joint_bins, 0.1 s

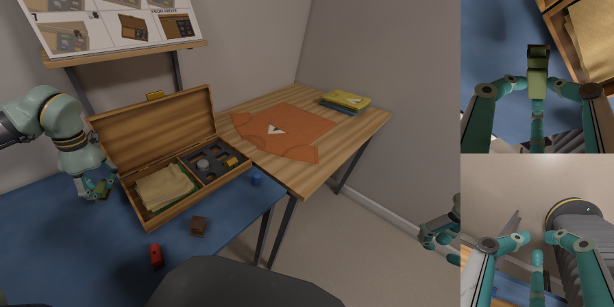R joints 106 70 -90 127 -119 122 45, 361 -333 161, 0 0 -100, -87 50 0, 23, tips 0 -20 147, 17 9 146, -17 9 146. L joints 104 86 -95 118 -129 126 -48, 332 467 116, -6 3 -100, 81 -58 -7, 28, tips 0 22 146, 20 -11 146, -18 -10 145. Torso joints 260. Base. Head 15 40. Camera 105 23 526, 74 20 -64, 26 -97 0

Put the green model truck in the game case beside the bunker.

128 128 128 128 128 128 128 41 128 128 128 128 128 128 128 128 128 127 115 126 119 132 122 120 23 128 128 128 128 128 128 128 128 128 128 128 128 128 128 128
